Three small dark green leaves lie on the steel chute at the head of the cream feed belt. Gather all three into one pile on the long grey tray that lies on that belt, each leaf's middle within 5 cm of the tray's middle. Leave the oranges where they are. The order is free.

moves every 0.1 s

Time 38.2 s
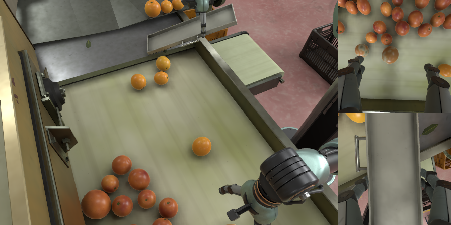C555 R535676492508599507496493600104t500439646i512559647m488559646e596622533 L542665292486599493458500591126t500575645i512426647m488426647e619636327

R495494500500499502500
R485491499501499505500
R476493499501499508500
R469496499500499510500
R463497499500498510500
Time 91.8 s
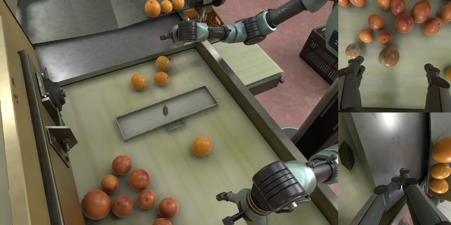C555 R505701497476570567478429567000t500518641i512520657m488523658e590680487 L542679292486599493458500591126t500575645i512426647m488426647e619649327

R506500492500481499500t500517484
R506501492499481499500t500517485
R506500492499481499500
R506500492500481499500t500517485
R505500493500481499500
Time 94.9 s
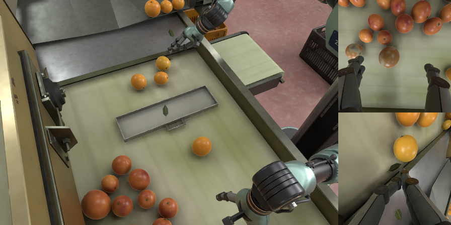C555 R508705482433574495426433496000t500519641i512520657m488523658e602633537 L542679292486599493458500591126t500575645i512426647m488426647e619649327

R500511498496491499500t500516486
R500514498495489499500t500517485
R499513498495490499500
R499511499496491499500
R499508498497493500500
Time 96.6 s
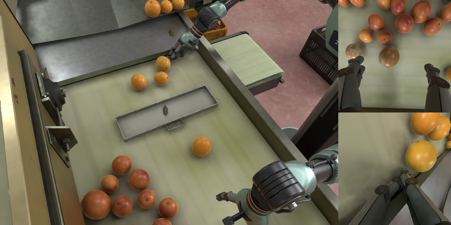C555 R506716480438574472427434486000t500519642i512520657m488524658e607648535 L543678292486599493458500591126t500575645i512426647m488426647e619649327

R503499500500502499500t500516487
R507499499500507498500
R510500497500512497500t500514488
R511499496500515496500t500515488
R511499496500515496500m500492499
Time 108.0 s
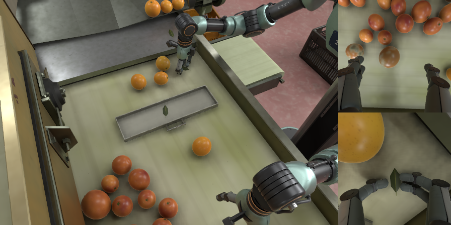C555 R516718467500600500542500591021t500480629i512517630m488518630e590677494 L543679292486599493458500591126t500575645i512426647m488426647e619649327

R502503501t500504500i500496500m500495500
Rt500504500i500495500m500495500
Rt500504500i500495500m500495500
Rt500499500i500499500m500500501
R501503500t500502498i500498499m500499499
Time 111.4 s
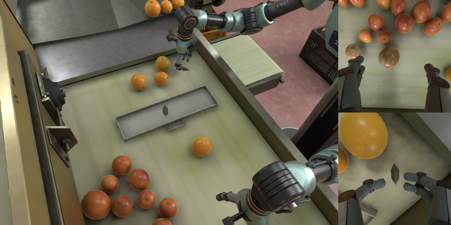C555 R516710467500600500543500590034t500474629i512525630m488525631e587675495 L542679292486599493458500591126t500575645i512426647m488426647e619649327

R502514500501500500500
R503518500
R502515500
R501509500
R501505500
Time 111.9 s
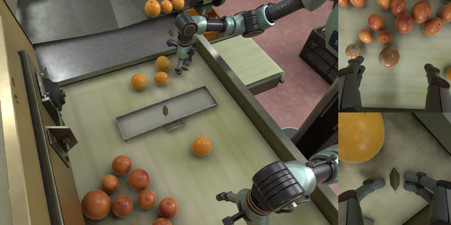C555 R516717467500600501543499590034t500474629i512525630m488525631e589677493 L542679292486599493458500591126t500575645i512426647m488426647e619649327

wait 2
R501500499
R501501499
R501502500499500499500
hold
R501503500
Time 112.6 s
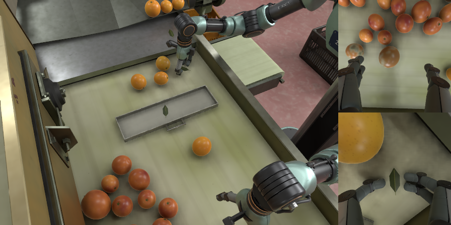C555 R516718467501600500543500590034t500474629i512525630m488525630e589677493 L543678292486599493458500591126t500575645i512426647m488426647e619649327

Ri500500501
hold
Rt500500501
Rt500504501i500496501m500496501
Rt500505501
Ri500495500m500495500
R502503500t500503500i500495500m500495500
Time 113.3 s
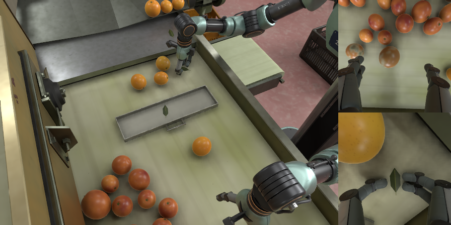C555 R516718467501600500543500590027t500478629i512521630m488521630e589677493 L543679292486599493458500591126t500575645i512426647m488426647e619649327

Rt500502500i500495500m500495500
Rt500502500m500496500
Rt500503501i500496501m500496501
Rt500503501i500496501m500496501
Rt500503501i500496501m500496501
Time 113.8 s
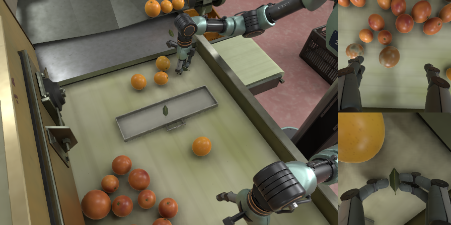C555 R516718467501600500543500590018t500481629i512516630m488515630e589677493 L543678292486599493458500591126t500575645i512426647m488426647e619649327

R501504501t500504500i500496500m500495500
Rt500504500i500495500m500495500
R501503501t500499500i500500501m500500501
Rt500502499i500499499m500498499
Rt500504497i500497498m500497498
Rt500506497i500496498m500496498
hold
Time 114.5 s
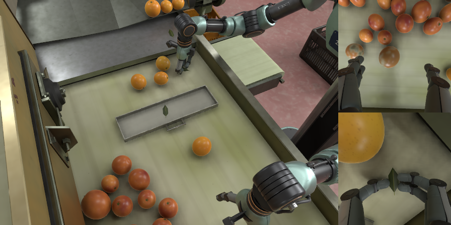C555 R516718467501600500543500590014t500482628i512513630m488513630e589677493 L543678292486599493458500591126t500575645i512426647m488426647e619649327

Rt500506498m500495499
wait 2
R501498500
R501497500
R501495500
R500489500t500507497i500494498m500494497
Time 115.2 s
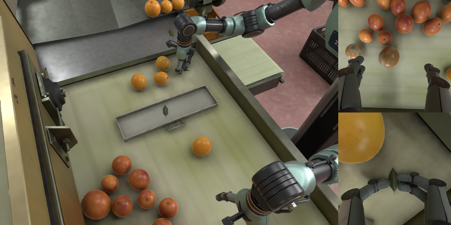C555 R516718467501600500543500590014t500482629i512513630m488513631e589677493 L542679292486599493458500591126t500575645i512426647m488426647e619649327

R496477498499500503500
R491466495498501505500
R487462491497503505500
R483465486496505505500
R478475477495510503500
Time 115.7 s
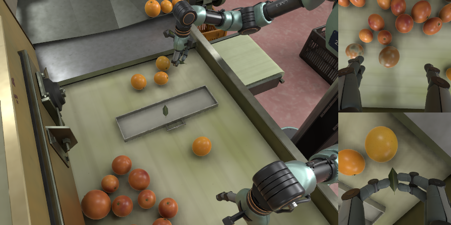C555 R510703463494600496546506588014t500482630i512513631m488513631e584672492 L543678292486599493458500591126t500575645i512426647m488426647e619649327

R474486468495516501500
R475496458496518498500
R478501451497517497500
R483501448499515496500
R488498446500513496500
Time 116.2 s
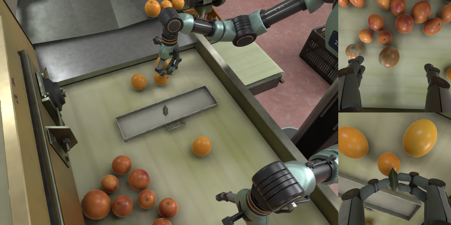C555 R498700442496600491570509571014t500482630i512513631m488513631e573668468 L542679292486599493458500591126t500575645i512426647m488426647e619649327

R493494445502510497500
R497492445503508498500
R500491446504506498500
R503493448504505499500
R505504458504503500500
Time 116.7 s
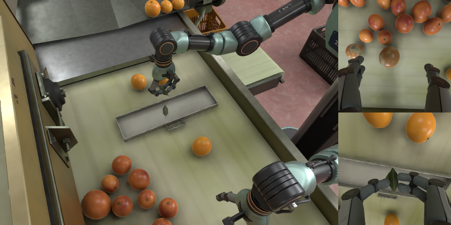C555 R496698417500600496579502562014t500482630i512513631m488513631e569656444 L542679292486599493458500591126t500575645i512426647m488426647e619649327

R505517470503502500500
R504529485502501500500
R503533496
R502523501
R502508501
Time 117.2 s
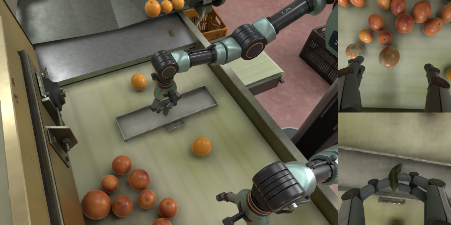C555 R497710406501600501580499560014t500482630i512513631m488513631e570654438 L542679292486599493458500591126t500575645i512426647m488426647e619649327

hold
hold
R501498501
R501500501
R501505502
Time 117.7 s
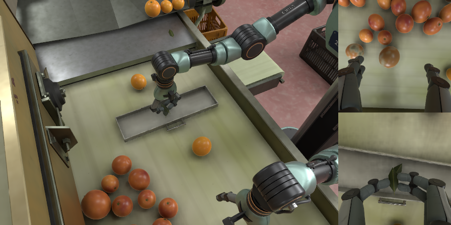C555 R497710406500600500580499560014t500482630i512513631m488513631e570654438 L543679292486599493458500591126t500575645i512426647m488426647e619649327

R502511502499500501500
R502512502
R502509501t500505497i500496498m500496498
Rt500502499i500499499m500499499
Rt500499500i500501500m500501500
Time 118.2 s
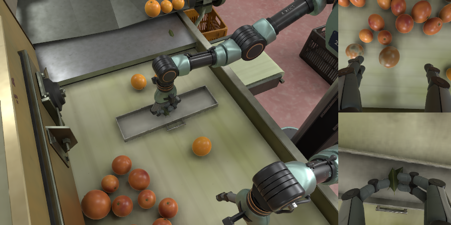C555 R497715406500600500580501560014t500482630i512513631m488513631e571656438 L542679292486599493458500591126t500575645i512426647m488426647e619649327

R502499500t500498500i500502500m500502500
Rt500496500i500504500m500504500
R502499501t500492500i500509500m500509500
Rt500495500
Ri500506500m500506500
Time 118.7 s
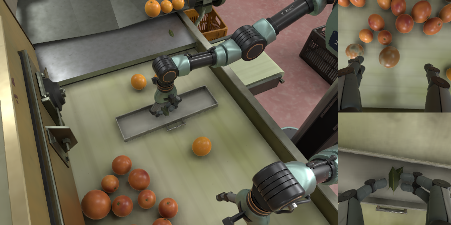C555 R497715406500600500580501560027t500476630i512520631m488520631e571656438 L542679292486599493458500591126t500575645i512426647m488426647e619649327

hold
hold
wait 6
R502498501
R502498502
hold
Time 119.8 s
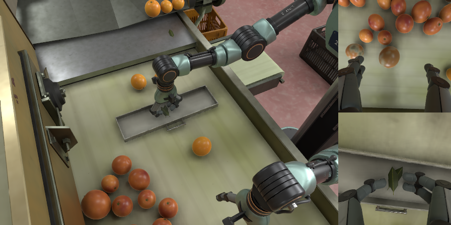C555 R497715406500600500580501560030t500475630i512523631m488523631e571656438 L542679292486599493458500591126t500575645i512426647m488426647e619649327

hold
hold
R502495499501500500500t500498500i500502500m500502500
R502488498
R501470498
R499454500500499500500
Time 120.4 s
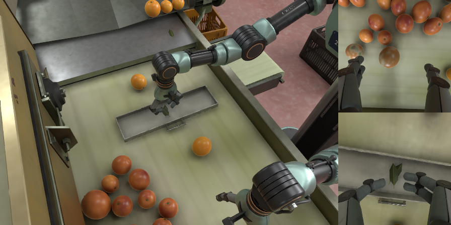C555 R497708406500600500580500560034t500474630i512525631m488525631e570655438 L542679292486599493458500591126t500575645i512426647m488426647e619649327

R498447507500496500500
R498451515499492499500
R498468524499487498500
R496483531499482499500
R496497534499480499500
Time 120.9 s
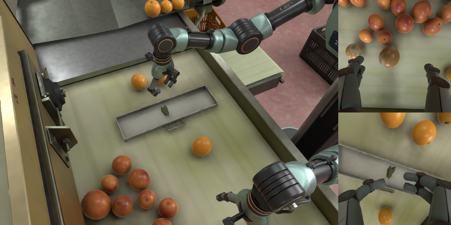C555 R495691414501600499568500573034t500474630i512525631m488525631e567652442 L543679292486599493458500591126t500575645i512426647m488426647e619649327

R496502534498480499500
R497504535498480499500
R498505535499480500500
R498505533499480500500
R498506533499479500500
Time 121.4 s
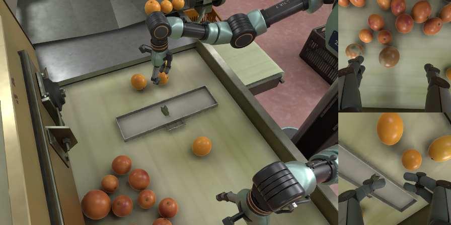C555 R493694433503600497535502594034t500474630i512525631m488525631e566655454 L542679292486599493458500591126t500575645i512426647m488426647e619649327

R498505533499480501500
R499504533499480501500
R500503532499480501500
R501503532500480501500
R502502532500480501500
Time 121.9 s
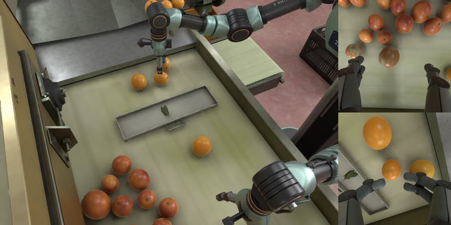C555 R492696450502600497499503600034t500474630i512525631m488525631e566658466 L542679292486599493458500591126t500575645i512426647m488426647e619649327

R502501531500480501500
R502500531500479501500
R503499530500480501500
R504498529500480501500
R504498529500480501500
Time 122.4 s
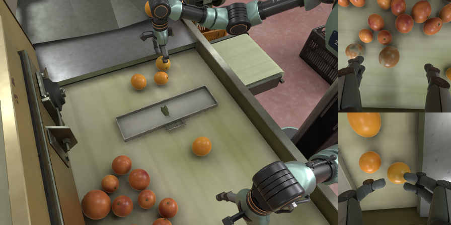C555 R493696465502600497464503593034t500474630i512525631m488525631e568659477 L542679292486599493458500591126t500575645i512426647m488426647e619649327

R504497529500479501500
R504497528500480501500
R505496528501480502500
R505495528501480502500
R506494526501480501500
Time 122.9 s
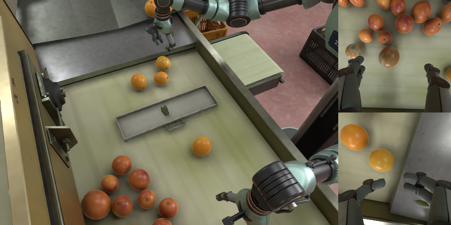C555 R494695480500600498433501574034t500474630i512525631m488525631e571659488 L542679292486599493458500591126t500575645i512426647m488426647e619649327

R506494525501480500500
R506494525501479501500
R506493524501480501500
R507492524502480501500
R507491522502480501500
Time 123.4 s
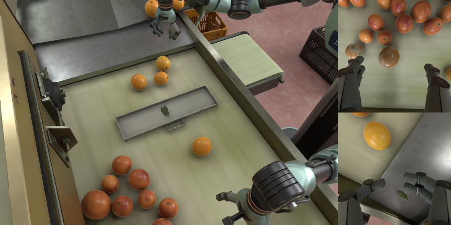C555 R497692493499600500411499545034t500474630i512525631m488525631e573657498 L542678292486599493458500591126t500575645i512426647m488426647e619649327

R507491521502480500500
R507491521502480500500
R507490522502480500500
R508490521502480500500
R508490519502480500500
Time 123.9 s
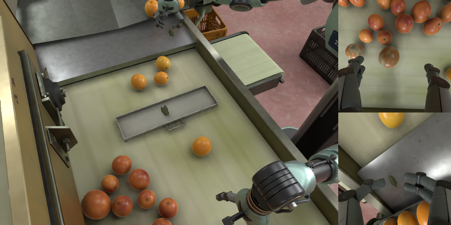C555 R500688504498600503401498511034t500474630i512525631m488525631e577654506 L542679292486599493458500591126t500575645i512426647m488426647e619649327

R508490518502480500500
R508491518503480500500
R507495517503481500500
R507506514502482499500
R506516512502484499500
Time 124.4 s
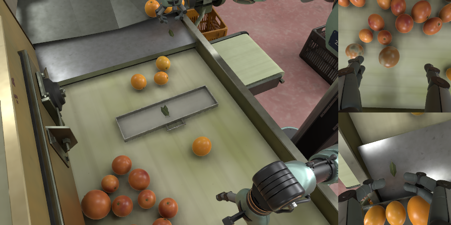C555 R503688512497600507403499477034t500474630i512525631m488525631e581651514 L542678292486599493458500591126t500575645i512426647m488426647e619649327

R505528507501490499500
R503533504
R502524501
hold
hold
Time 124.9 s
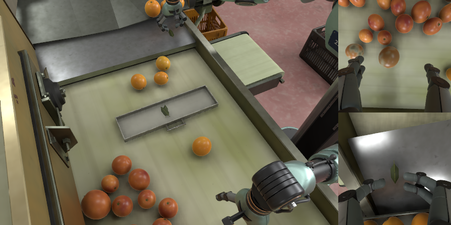C555 R503699514498600507404500471034t500474630i512525631m488525631e583654515 L542679292486599493458500591126t500575645i512426647m488426647e619649327

hold
R502498499
hold
R502503499
R502511499500501501500
R502517500
R502517500
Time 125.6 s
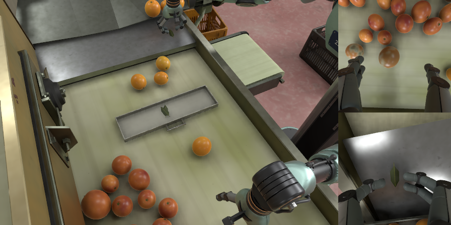C555 R503703514497600507404499472034t500474630i512525631m488525631e584655515 L542679292486599493458500591126t500575645i512426647m488426647e619649327

R502512500
R502507500
R501504500
R501501500
hold
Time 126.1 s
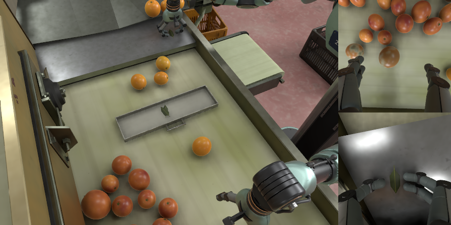C555 R503707514497600507404499472034t500474630i512525630m488525631e585657514 L543678292486599493458500591126t500575645i512426647m488426647e619649327

Rm500501500
hold
R502501500
R502502500i500501501
hold
Rt500501500
R501503500i500501501
Ri500502501
Rm500501501
R502503500t500500501
Rt500505501i500496501m500496501
hold
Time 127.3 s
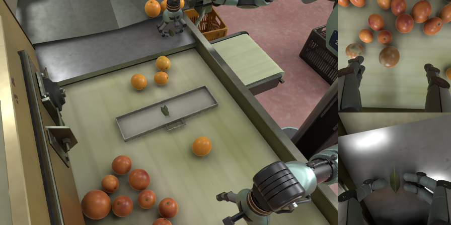C555 R503707514496600507404498472033t500475629i512525630m488525630e585657514 L543679292486599493458500591126t500575645i512426647m488426647e619649327

Rm500495500
R502504501t500502500i500495500m500495500
Rt500502500m500495500
Ri500496501
R502503500t500502501i500496501m500496501
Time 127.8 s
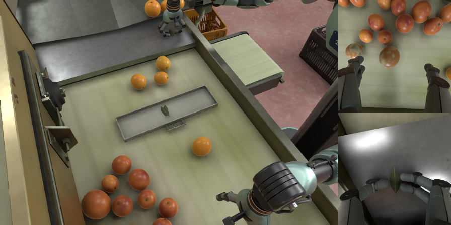C555 R503707514496600507404499472021t500480628i512518630m488517630e585657514 L543678292486599493458500591126t500575645i512426647m488426647e619649327

Rt500503501i500496501m500496501
Rt500503501i500496501m500496501
Rt500504501i500496501m500495501
R502504501t500499500i500496500m500500501
Rt500501499i500499499m500499499
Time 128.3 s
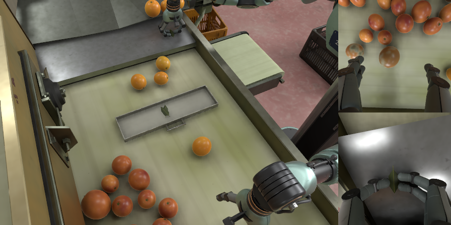C555 R503707514496600507404498472015t500482630i512514631m488514631e585657514 L543678292486599493458500591126t500575645i512426647m488426647e619649327

R502504501t500503498i500498498m500497498
Rt500506497i500497498m500496498
hold
Rt500506498i500496499
Rm500495499
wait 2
R501499500
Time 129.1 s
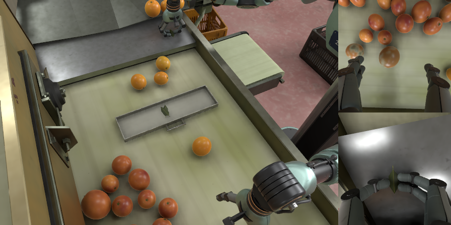C555 R503707514496600507404498472014t500482629i512514630m488514630e585657514 L543679292486599493458500591126t500575645i512426647m488426647e619649327

R502498500
R502495500
R503492498t500507497i500495498m500494497
R505488485
R509487471499501500500
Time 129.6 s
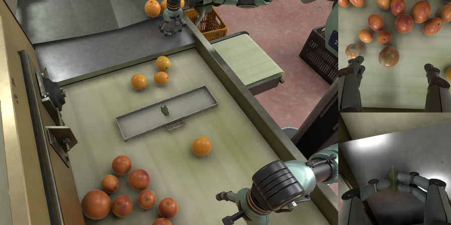C555 R504704511497600507404499472014t500483630i512513630m488513631e585657514 L542678292486599493458500591126t500575645i512426647m488426647e619649327

R514492457499501501500
R517497451499501502500
R519500447499501503500
R519500447498501503500
R517501446498500504500
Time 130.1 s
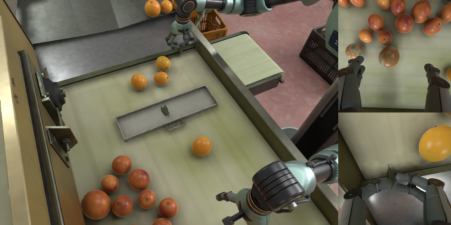C555 R512703485493600505404494474004t500488627i512510629m488509628e588664511 L542678292486599493458500591126t500575645i512426647m488426647e619649327

R514501446498500504500t500503499i500496499m500497499
R512502445497500504500t500502500m500498500
R508501455497501503500t500501503i500498502m500498503
R504499477t500502503i500498503
Rt500503502i500497502m500497502
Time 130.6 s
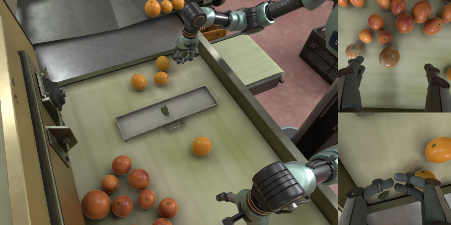C555 R516704464487599502404488475000t500491629i512507631m488506630e589675497 L542679291486599493458500591126t500575645i512426647m488426647e619649327

R501499501t500504501
Rt500501499i500499499m500499499
Rt500503498i500497498m500497498
Rt500505496i500495497m500495497
R501493500501502501500
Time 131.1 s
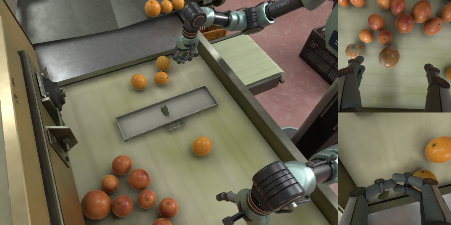C555 R515704465488599502404488475000t500494628i512503629m488503629e589675497 L542679292486599493458500591126t500575645i512426647m488426647e619649327

R501485502501504502500t500502499i500498499m500498499
R501482504502508504500t500500501i500500501m500500501
R500484506503512507500
R500488506504515508500
R501489506503516509500
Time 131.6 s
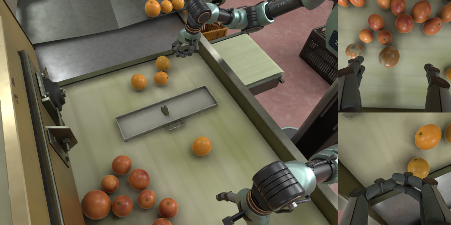C555 R515697467479597510402479493000t500494629i512503630m488503630e589675497 L542678292486599493458500591126t500575645i512426647m488426647e619649327

R501489506502516510500
R501489507502515510500
R501491505502511507500
hold
hold
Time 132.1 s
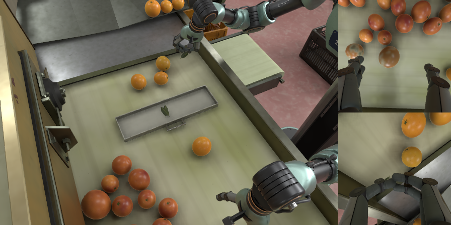C555 R515693469470594517406468510000t500494629i512503630m488503631e591675498 L542679292486599493458500591126t500575645i512426647m488426647e619649327

R501499500500500500500
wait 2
Rt500504501i500499501m500499501
Rt500515504i500499510m500500510
Rt500530506i500501519m500501519
Rt500541499i500505521m500505521
